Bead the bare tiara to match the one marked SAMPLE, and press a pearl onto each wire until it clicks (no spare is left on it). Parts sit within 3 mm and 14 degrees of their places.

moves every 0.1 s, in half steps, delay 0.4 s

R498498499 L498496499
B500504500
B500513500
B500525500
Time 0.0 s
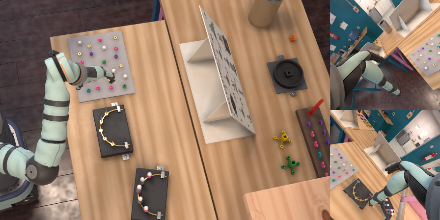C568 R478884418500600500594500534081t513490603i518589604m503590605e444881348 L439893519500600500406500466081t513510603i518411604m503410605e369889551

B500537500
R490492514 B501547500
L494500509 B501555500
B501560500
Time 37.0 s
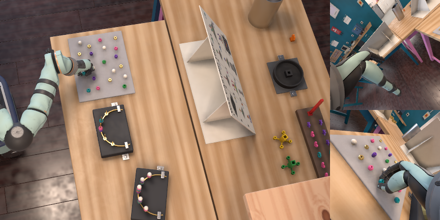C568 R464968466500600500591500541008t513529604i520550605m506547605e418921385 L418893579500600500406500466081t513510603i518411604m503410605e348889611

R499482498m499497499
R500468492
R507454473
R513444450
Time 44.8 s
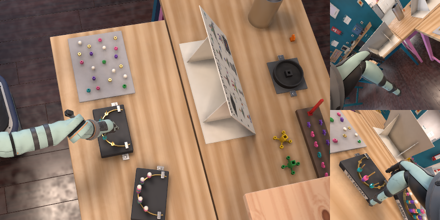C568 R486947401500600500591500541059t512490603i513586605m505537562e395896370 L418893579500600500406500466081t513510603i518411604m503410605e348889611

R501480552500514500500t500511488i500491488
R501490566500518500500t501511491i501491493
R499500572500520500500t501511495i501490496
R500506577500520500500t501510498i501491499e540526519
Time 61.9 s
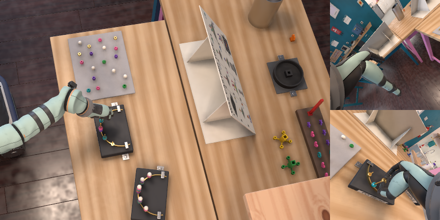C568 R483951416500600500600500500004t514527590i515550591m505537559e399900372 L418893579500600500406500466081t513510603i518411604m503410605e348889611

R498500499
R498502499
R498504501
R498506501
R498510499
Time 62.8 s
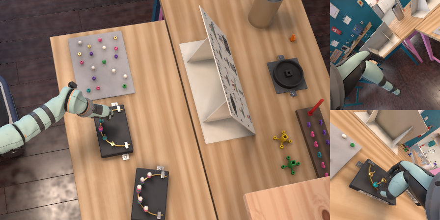C568 R483954416500600500600500500004t514527590i515550591m505537559e399901372 L418893579500600500406500466081t513510603i518411604m503410605e348889611

R498508499i500499500
R498502501t501500500
R498500501t500499500i500501500
Rt500498500i500502500
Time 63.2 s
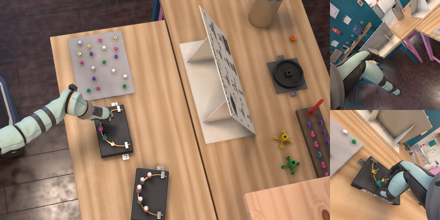C568 R483959416500600500600500500004t514527590i515550591m505537559e400902372 L418893579500600500406500466081t513510603i518411604m503410605e348889611

Rt500498500i500503500
Rt500497500i500503500
Ri499504500m500500501
R496494499i499504500m500500502
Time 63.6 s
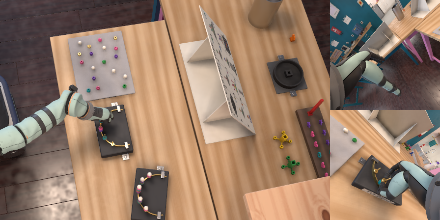C568 R483959417500600500600500500006t514526590i515551591m505537559e400902372 L418893579500600500406500466081t513510603i518411604m503410605e348889611

R496482499
R498466501m500500502
R496448507
R495436517500498500500
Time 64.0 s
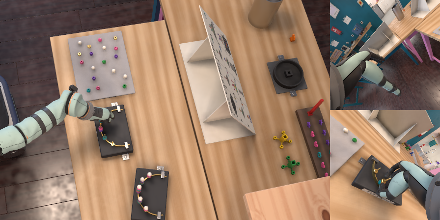C568 R483959417500600500600500500010t514523590i515555591m505537560e400902372 L418893579500600500406500466081t513510603i518411604m503410605e348889611

R490444547500496500500
R483464578500494500500e536514520
R480484596500492500500
R478498604500492500500
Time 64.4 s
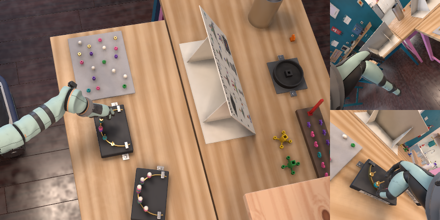C568 R482949418500600500600500501011t514523590i514556591m505537562e400900372 L418893579500600500406500466081t513510603i518411604m503410605e348889611

R478508604500492500500
R478514604502490501500
R476518603502490501500
R476522603500492500500
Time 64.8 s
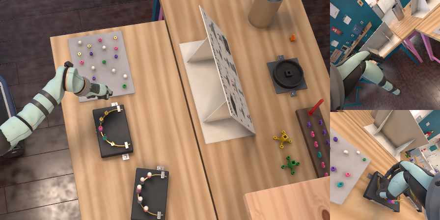C568 R479946438500600500600500506011t514523590i514556591m505537562e409905377 L418893579500600500406500465081t513510603i518411604m503410605e348889611

R479526602500492500500
R479528600500492500500
R477530600502492499500
R479532596502492499500
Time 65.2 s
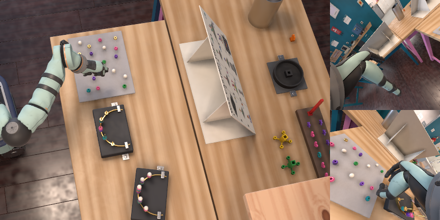C568 R474950462500600500599500513011t514523590i514556591m505537562e422912389 L418893579500600500406500465081t513510603i518411604m503410605e348889611

R482532584500492500500
R483530570500492500500
R488524546
R493518525
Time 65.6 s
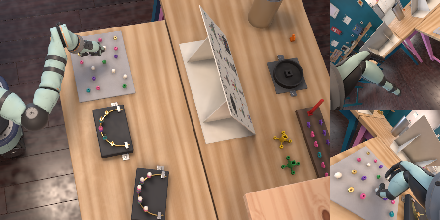C568 R470958484500600500598500518011t514523590i514556591m505537562e431920406 L418893579500600500406500465081t513510603i518411604m503410605e348889611

R495508509
R498500501
hold
hold
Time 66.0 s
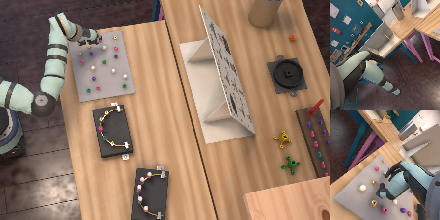C568 R468964495500600500598500522011t514523590i514556591m505537562e434924416 L418893579500600500406500466081t513510603i518411604m503410605e348889611

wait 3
R497498497
hold
R499496498
hold
hold
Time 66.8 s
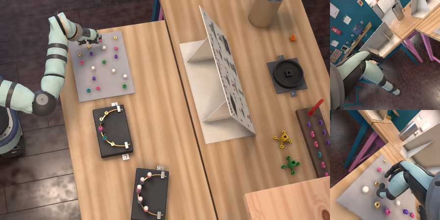C568 R468964496500600500598500522011t514523590i514556591m505537562e434925416 L418893579500600500406500466081t513510603i518411604m503410605e348889611

R498512499
R498526499
R499528498
R499524498
R498518499
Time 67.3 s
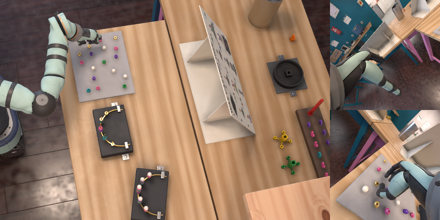C568 R468966496500600500598500522011t514523590i514556591m505537562e434925416 L418893579500600500406500466081t513510603i518411604m503410605e348889611

R498510499
R498504499
hold
hold
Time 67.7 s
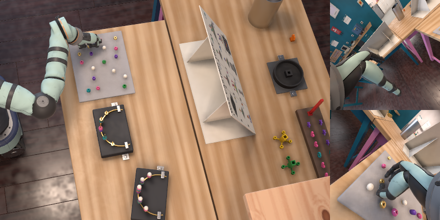C568 R468972495500600500598500522011t514523590i514556591m505537562e434929416 L418893579500600500406500466081t513510603i518411604m503410605e348889611

Rt500502501i500498501
Rt500504501i500496501
hold
Rt500503500i500495500
Ri500495500
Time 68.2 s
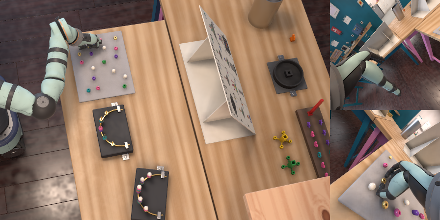C568 R468972495500600500598500522011t514523590i514556591m505537562e433929416 L418893579500600500406500466081t513510603i518411604m503410605e348889611

Rt500502499
Rt500498499i500499500
Rt500499499m500500499
Rt500500499i500499499m500500498
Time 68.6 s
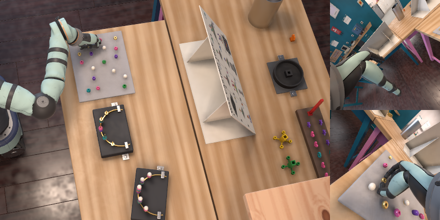C568 R468972496500600500598500522005t514527591i515551591m505537562e433929416 L418893579500600500406500466081t513510603i518411604m503410605e348889611

Ri500499500
Rm500500498
hold
Ri500499500
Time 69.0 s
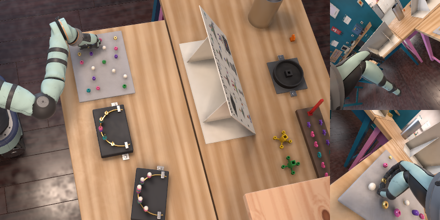C568 R468972496500600500598500522006t514525590i515551591m505537561e433929416 L418893579500600500406500466081t513510603i518411604m503410605e348889611

hold
R498492499
R497488497
R499480498i500498500
